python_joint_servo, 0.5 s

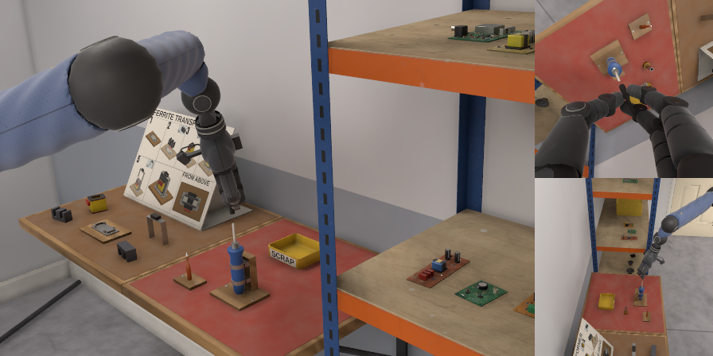R joints 127 56 -118 123 -67 8 87, 701 -284 240, 27 16 -95, 31 92 24, 0, tips 0 -11 176, 15 14 178, -15 5 176. Torso joints 582. Base. Camera 91 -1566 800, 45 83 -34, 86 -50 -7
arm.servo_j([2.225, 0.978, -2.057, 2.151, -1.175, 0.143, 1.521])
arm.gripper.move(0.000)
arm.move_thumb(0.000, -0.011, 0.176)
arm.move_index(0.015, 0.014, 0.178)
arm.move_middle(-0.015, 0.005, 0.176)
torso.move(0.582)
base.move(0.000, 0.000, 0.000)

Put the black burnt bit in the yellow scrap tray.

arm.servo_j([2.234, 0.961, -2.034, 2.127, -1.196, 0.172, 1.516])
arm.move_thumb(0.000, -0.006, 0.174)
arm.move_index(0.015, 0.008, 0.176)
arm.move_middle(-0.015, 0.004, 0.176)
